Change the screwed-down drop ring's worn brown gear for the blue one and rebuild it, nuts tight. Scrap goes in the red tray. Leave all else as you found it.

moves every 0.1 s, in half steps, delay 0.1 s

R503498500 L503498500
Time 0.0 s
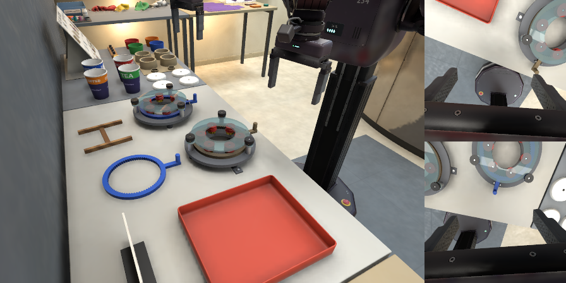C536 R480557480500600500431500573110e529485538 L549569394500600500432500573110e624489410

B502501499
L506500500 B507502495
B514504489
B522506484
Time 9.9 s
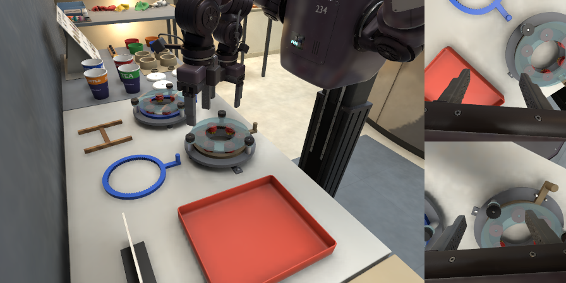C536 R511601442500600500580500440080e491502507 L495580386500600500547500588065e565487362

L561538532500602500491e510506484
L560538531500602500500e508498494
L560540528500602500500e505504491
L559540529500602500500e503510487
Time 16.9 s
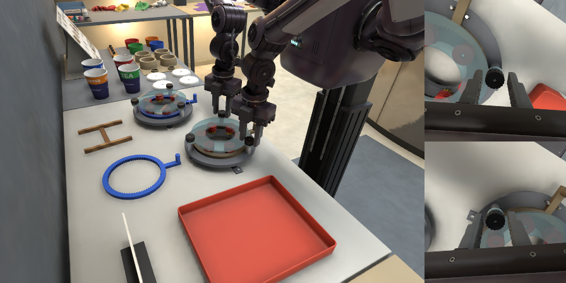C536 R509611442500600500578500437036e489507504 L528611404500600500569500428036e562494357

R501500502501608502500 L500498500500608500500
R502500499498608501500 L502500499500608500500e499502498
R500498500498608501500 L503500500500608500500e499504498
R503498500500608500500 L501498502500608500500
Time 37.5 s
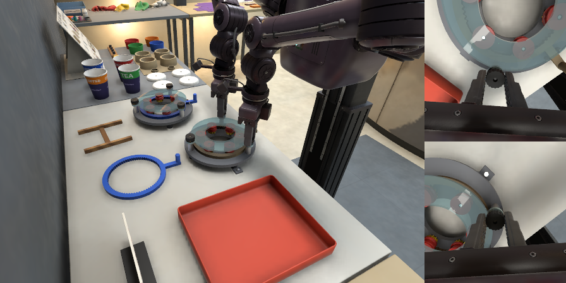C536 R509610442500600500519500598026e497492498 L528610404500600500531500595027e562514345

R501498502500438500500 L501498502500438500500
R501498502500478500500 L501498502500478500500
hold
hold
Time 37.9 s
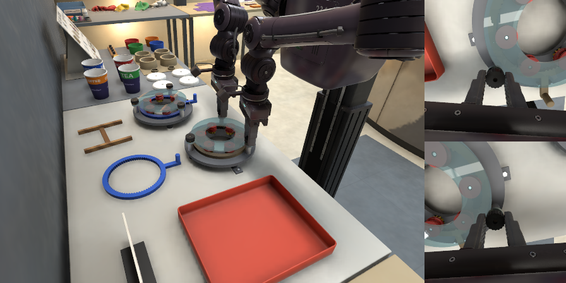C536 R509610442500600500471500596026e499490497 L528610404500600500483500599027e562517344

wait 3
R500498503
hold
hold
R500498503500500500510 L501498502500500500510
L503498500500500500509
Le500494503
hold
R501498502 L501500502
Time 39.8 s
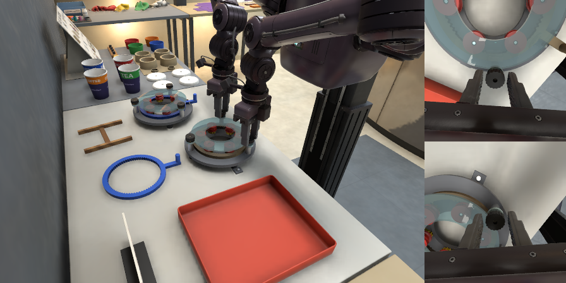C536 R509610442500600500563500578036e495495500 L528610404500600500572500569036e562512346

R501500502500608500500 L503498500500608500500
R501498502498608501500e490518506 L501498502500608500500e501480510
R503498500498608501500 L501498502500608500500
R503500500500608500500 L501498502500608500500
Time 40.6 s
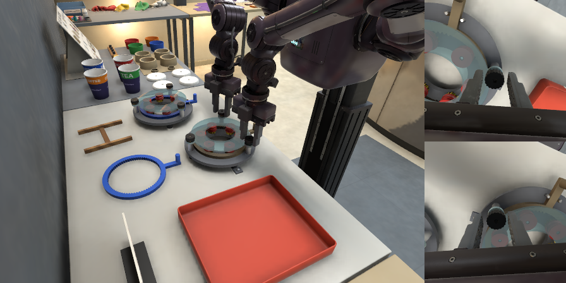C536 R509610442500600500570500429036e490504504 L528610404500600500561500421036e563503349

R503500500501608502500e493516501 L501498502500608500500
R503498500498608501500 L503498500500608500500
R503498500498608501500 L503498500500608500500
R501500502500608500500e494516502 L503498500500608500500e500478516
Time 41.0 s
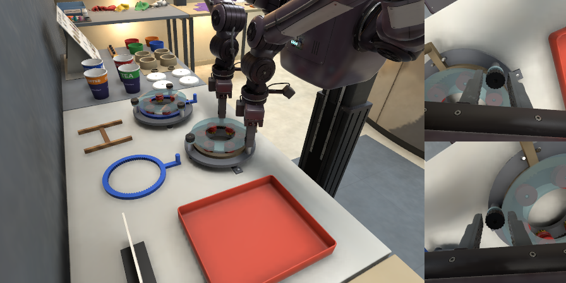C536 R509610442500600500494500400036e489509505 L528610404500600500482500402036e563499353

R501500502500608500500 L501500502501608502500
R501498502500608500500 L501500502501608502500
R503498500500608500500e496516501 L503498500500608500500e500478521
R503498500500608500500e499502496 L502498499500608500500e501490510
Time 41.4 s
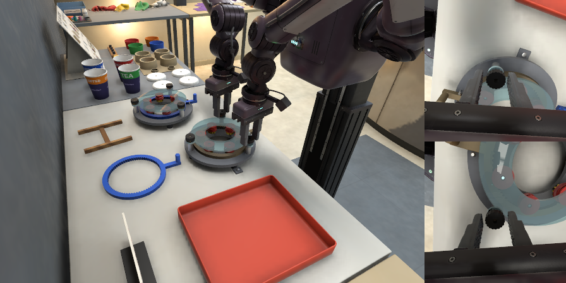C536 R509610442500600500422500437036e487513507 L528610404500600500415500447036e563495356

R503500500500608500500e502492493 L500498500500608500500e498502501
R503500500500608500500 L501500502500608500500
R503498500500608500500e496512501 L503498500500608500500e497502500
R501498502500608500500 L503498500500608500500
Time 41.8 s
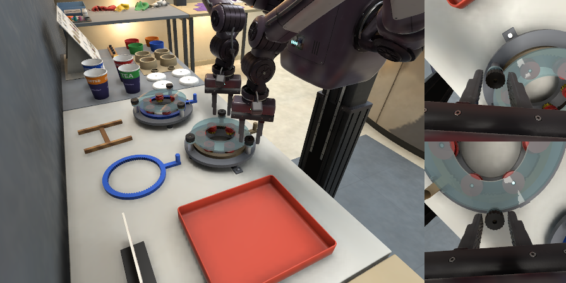C536 R509610442500600500401500516036e487513507 L528610404500600500404500528036e563492358

R501500502500608500500 L501500502500608500500
R503500500500584500500e497510503 L501500502500584500500
R501498502500538500500 L503498500500538500500
hold
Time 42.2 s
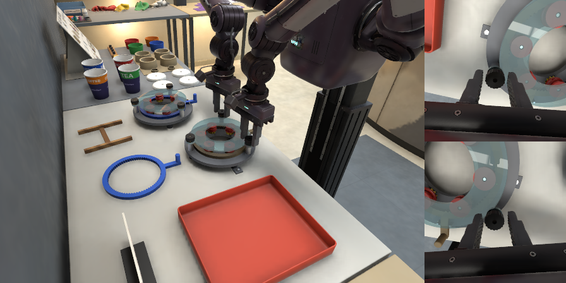C536 R509610442500600500434500575036e486516507 L528610404500600500443500582036e563490360

L503498500500500500500
R502500499500500500473 L503500500500500500473
hold
hold
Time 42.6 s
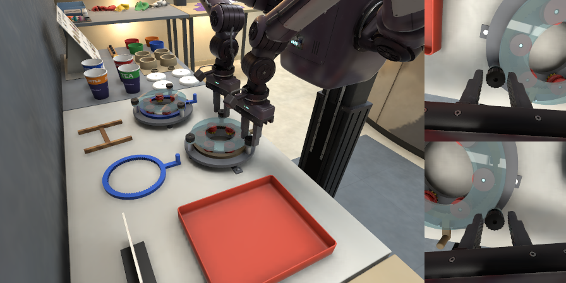C536 R509610442500600500434500575036e486516507 L528610404500600500444500583036e563490360

hold
hold
L502498499
R503498503501476502500 L502498499500476500500
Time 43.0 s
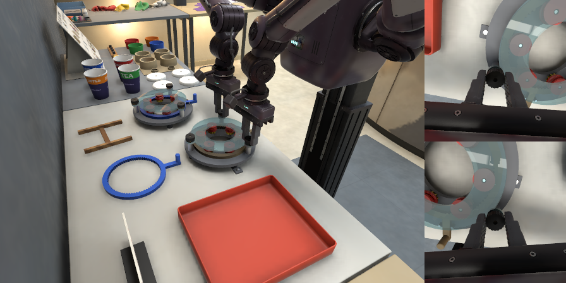C536 R509610442500600500434500575027e486516507 L528610404500600500444500583027e563490360

R503498503501430502500 L502498499498430501500
R503498503500400500500 L502498499498400501500
R503498503500392500500e506480495 L502498499500392500500
R501496504500390500500 L502498499500390500500
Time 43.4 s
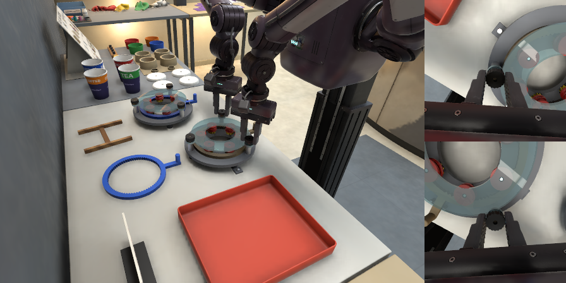C536 R509610442500600500405500530027e487515507 L528610404500600500409500541027e563493357

R501496504500390500500 L502498499500390500500e498520486
R500496503500390500500 L504496499500390500500
R500496503500390500500e508480494 L504496499500390500500
R500496503501390502500 L504496499500392500500
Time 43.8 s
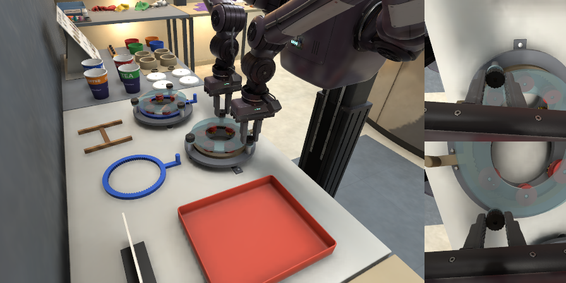C536 R509610442500600500414500449027e488511506 L528610404500600500409500459027e563498353

R500496503501390502500 L504496499500392500500
R500496503500390500500e508478494 L504496499500390500500e499520490
R500496503500390500500 L504496499500390500500
R498496501501390502500 L506496500500390500500
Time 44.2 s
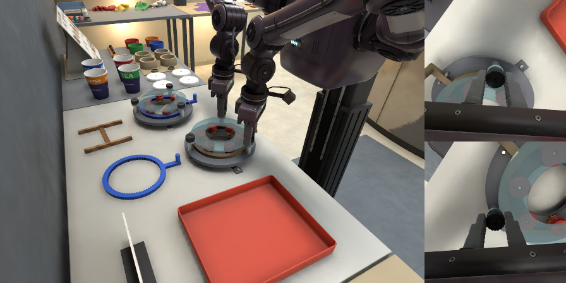C536 R510610442501600500481500402027e489506505 L528610404499600500469500405027e563503350

R498496501501390502500e509478492 L506496500500392500500e499518490
R498494501500392500500 L506496500500392500500
R498494501500392500500 L506494500500390500500
R498494501498390501500e512476490 L504494502502390499500e501516492
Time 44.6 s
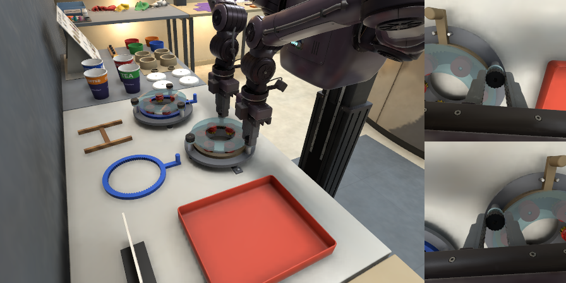C536 R510610442501600500559500420027e491502503 L528610403499600500550500413027e562507348

R498494501498390501500 L504494502500392500500
R500494500500390500500 L504494502500392500500
R500494500500390500500e514478491 L504494502500390500500e504516492
R500494500498390501500 L504494502500390500500
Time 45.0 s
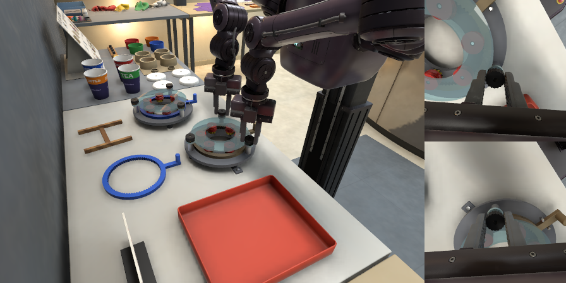C536 R509610442500600501600500491027e493498501 L528610403500600500598500479027e562512346

R500494500500390500500e515476490 L503494503500392500500e500498500
R500494500500390500500e505490496 L503494503500392500500e500488503
R500492500499390498500 L503494503501392502500
R501492502500392500500e504492499 L503492503500392500500e502502499
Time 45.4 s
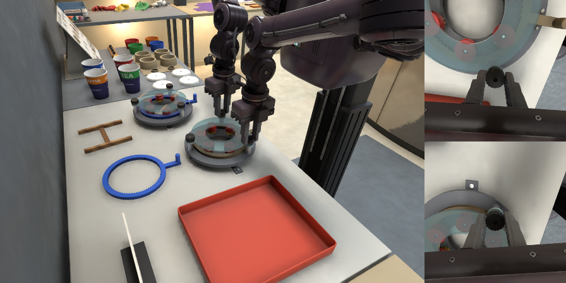C536 R509610442500600500573500568027e496494500 L528610403500600500581500559027e562512346

R501492502500392500500e497504503 L501492502500392500500e501488504
R501492502500392500500 L501492502500390500500e501494502
R501496502500392500500 L501494502500390500500e502510496
R503500500502416499500 L503500500500416500500
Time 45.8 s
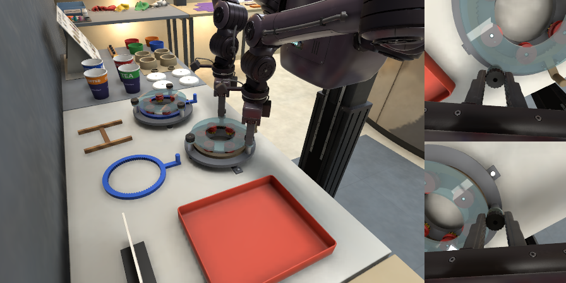C536 R509609442500600499499501600027e496493500 L528609404500600500510500599027e563511345

R503500500502460499500 L502502499500462500500
R501500502
L501498502
L501498502498500501500
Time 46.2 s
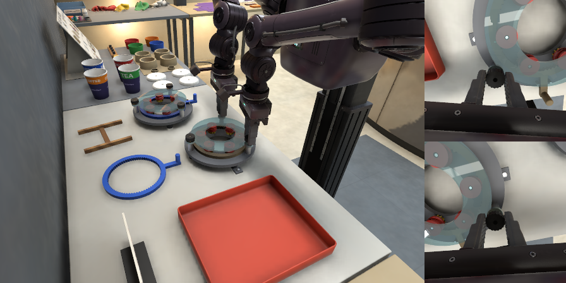C536 R509609442500600500471500596027e498491499 L528610404500600500483500599027e563514345

hold
hold
R501480502 L501480502
R502466509501506502500 L505466496500506500500
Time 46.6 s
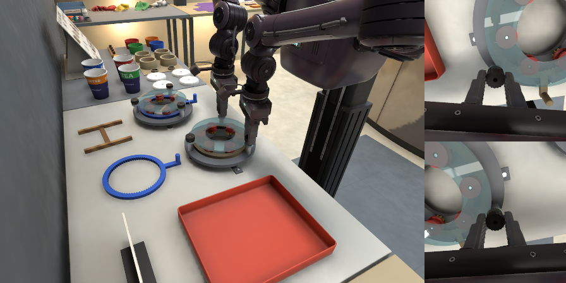C536 R509609442501600500471500596027e498491499 L528609404500600500483500599027e563514345

R496474545500540503500 L521474475500536500500
R489490583498574501500e482534606 L535490452500568500500e554488468
R487496600499588498500e471580639 L539502444500580500500e564494464
R485502604500592500500e488590638 L537510445500584500500e561502467
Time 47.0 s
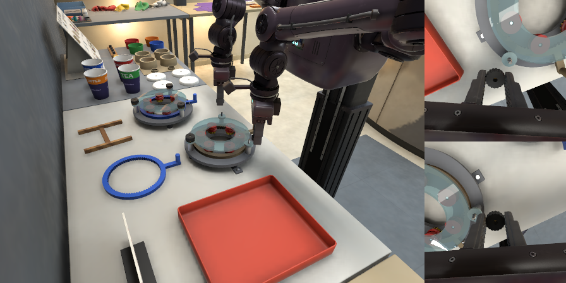C536 R507604454500600499509501600027e498492513 L533605396499600500518500598027e571510340

R484518599501592502500e507586620 L531530453499584498500e542512475
R488536588503592500500 L524548464497584500500e520522483
R492564559503592500500 L515562477498584501500e501524492
R496582529501584502500e489568517 L508566488500578500500e486524499
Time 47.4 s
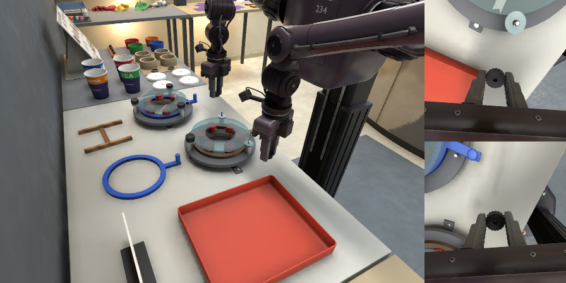C536 R504610475500600500572500569027e498511541 L539613387500600500574500567027e581513335

R499570511500552500500e487566506 L503554495500548500500e483522501
R501544504e493544501 L503538500
R503518500e495520494 L504518502
Re497506497
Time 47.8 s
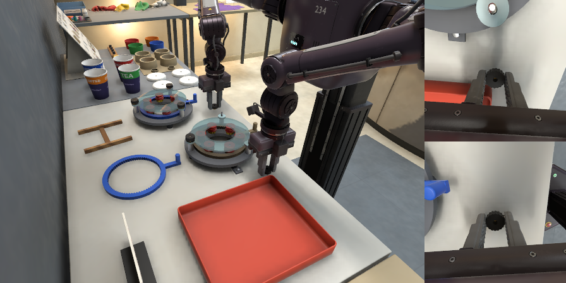C536 R504624477501600500590499543027e497523543 L539624386500600500590500543027e578518334

hold
hold
hold
hold
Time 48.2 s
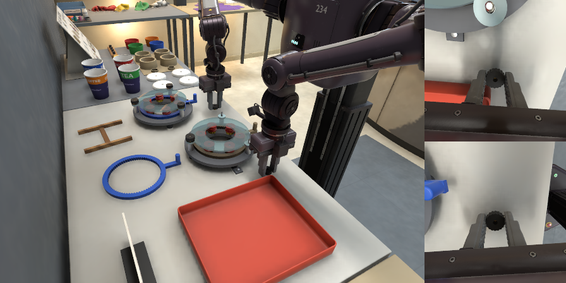C536 R504624477500600500590500543027e496524543 L539624386500600500590500543027e578518334

hold
R503500500
hold
R502498499
R502498499
hold
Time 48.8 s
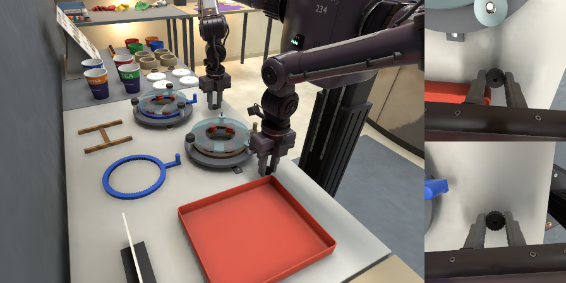C536 R504624477500600500590500543027e496524543 L539624386500600500590500543027e578518334

R503506500 L503506500
R503520500 L501520502500502500500
R503522500501500502515e494518492 L500522500500502500515e493526498
hold
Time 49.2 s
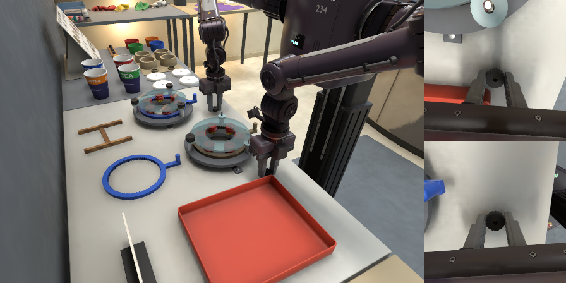C536 R504627477500600500590500543027e496525542 L539627386500600500590500543027e577519335

L503500500
hold
hold
hold
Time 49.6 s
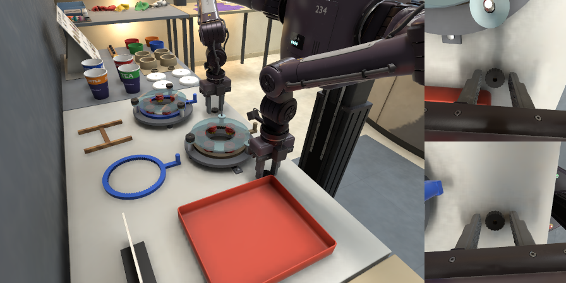C536 R504628477500600500590500543042e495526542 L539628386500600500590500543042e577521334

R501486502 L503486500
R501462502 L503464500
R503460500 L498438501500522500500
R503480500 L494416502500560500500
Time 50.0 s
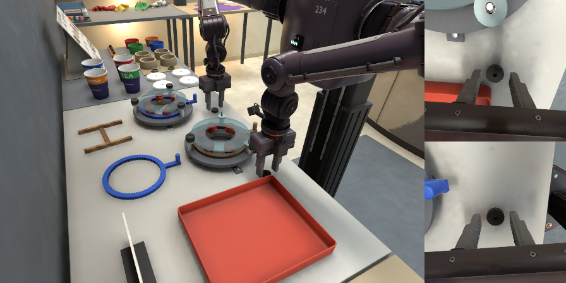C536 R504623477500600500590500543042e496525543 L539622386500600500591500540042e578520334

L478416511500586500500e502446514
L450434521500596500500e470448530
L428458529500596500500e445462541
L415482535500594500500e429476549
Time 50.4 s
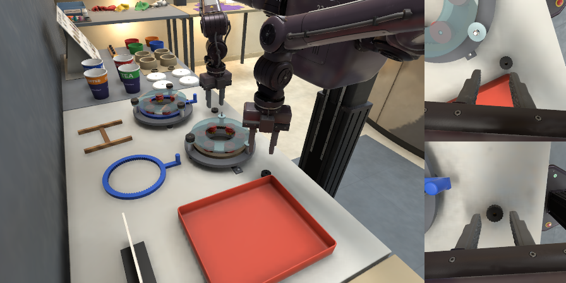C536 R504621477500600500590500543042e497524544 L531606389500600500597500476042e578509337

L410496536500596500500e424480559
R503498500 L413500537500596500500
L413498537501596502500
L412498535501596502500
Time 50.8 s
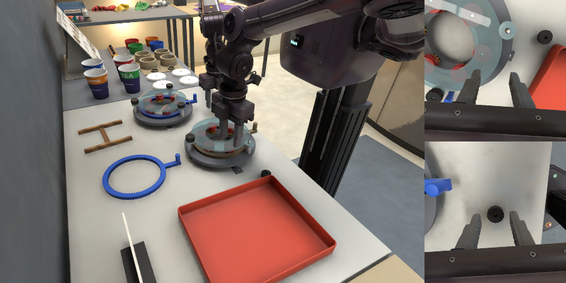C536 R504621477500600500590500543042e497524544 L511605397501600500556500417042e562504350

L412498535500594503500e441488579
L410498536500594503500e444488586
L424498530501574502500
L450498521501534502500
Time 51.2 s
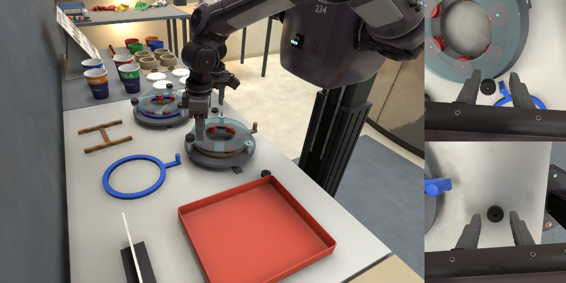C536 R504621477500600500590500543042e497524544 L491605405500600500488500401042e549501367

L475498508500508503500
L493498501
hold
hold
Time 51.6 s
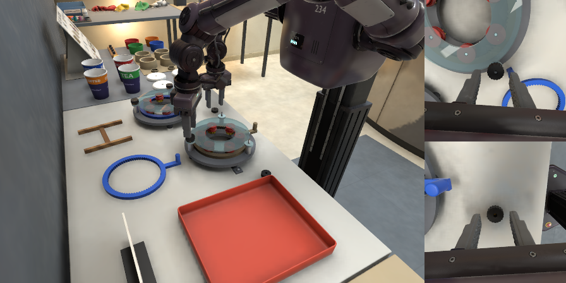C536 R504621477500600500590500543042e497524544 L485605407500600500479500402042e546502373

hold
L503512500
L504524499
L503528497
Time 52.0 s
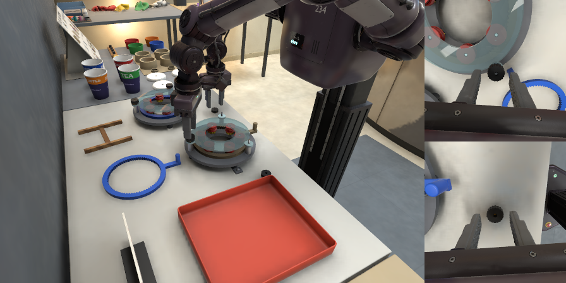C536 R504621477500600500590500543042e497524544 L485607407500600500480500402042e545503373

L502524499500498500500
L503514500
L504504499500500500500
hold
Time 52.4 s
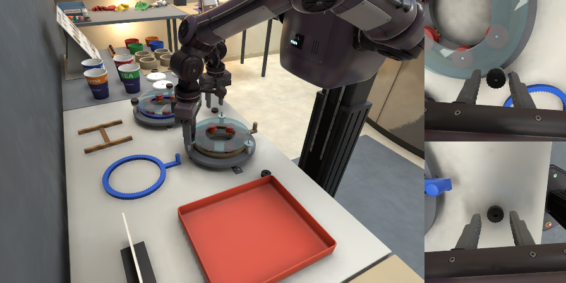C536 R504621477500600500590500543042e497524544 L485611407500600500480500402042e544506373

L503498497500500500467
hold
hold
L503498500
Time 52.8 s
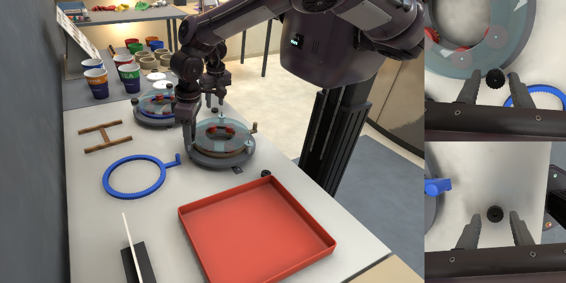C536 R504621477500600500590500543042e497524544 L485611407500600500480500402042e544506373

hold
hold
hold
hold
L503498500500494500500
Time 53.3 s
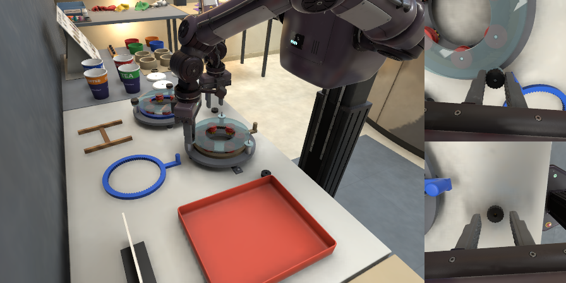C536 R504621477500600500590500543042e497524544 L485611407500600500480500402026e544506373

L503498500500454500500
L503498500500412500500
L503498500500394500500
L503498500500390500500e495530488
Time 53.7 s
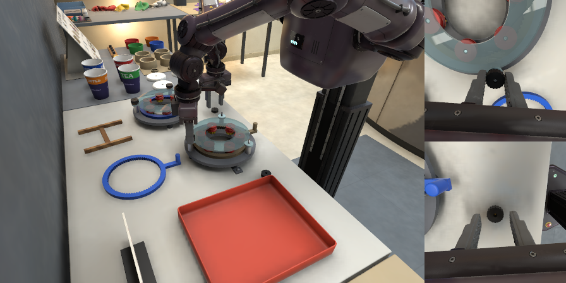C536 R504621477500600500590500543042e497524544 L485611407500600500514500401026e543509371

L503498500500390500500
L503498500500392500500
L503498500500392500500
L503498500500392500500e496518498
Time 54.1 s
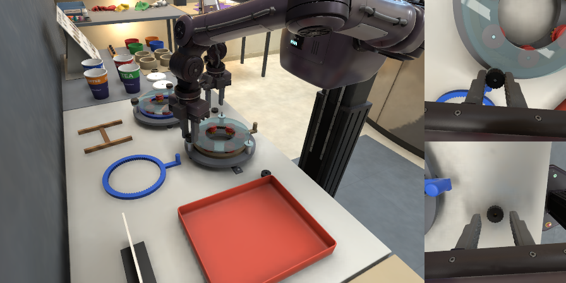C536 R504621477500600500590500543042e497524544 L485611407500600500583500445026e543515367

L503498500500392500500e498504501
L503498500500392500500e498498504
L503498500500392500500e497502505
L503498500500392500500e497502505
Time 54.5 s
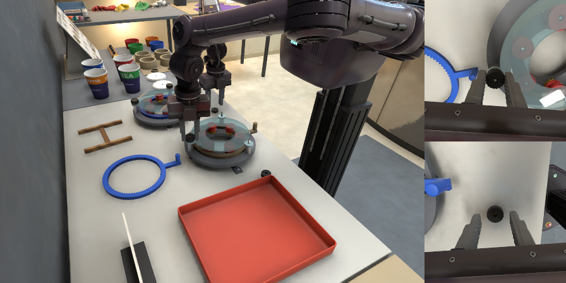C536 R504621477500600500590500543042e497524544 L485611407500600500597500525026e543517367

L503498500500390500500e498500504
L503498500500390500500e497504503
L503498500500392500500e497500505
L503498500500392500500
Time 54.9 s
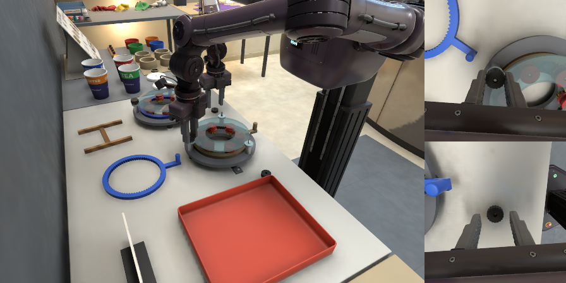C536 R504621477500600500590500543042e497524544 L485611407500600500546500589026e543517367

L503498500500392500500e497520497
L503498500500400500500
L503498500500438500500
L503498500500478500500
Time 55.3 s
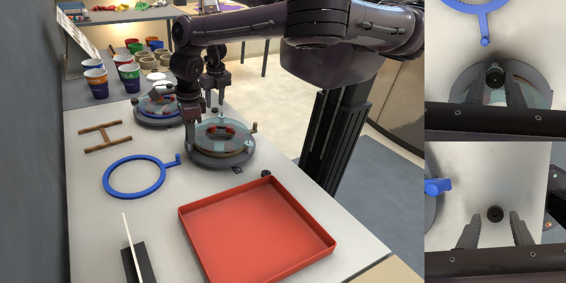C536 R504621477500600500590500543042e497524544 L485611407500600500468500595026e543520366

hold
hold
L503498500500500500510
hold
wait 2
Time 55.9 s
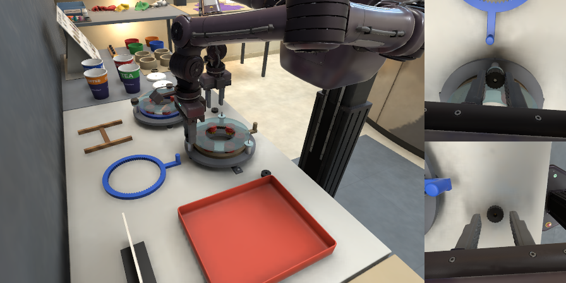C536 R504621477500600500590500543042e497524544 L485611407500600500459500591026e543521365

hold
hold
L503500497500508500500
L503500497500546500500
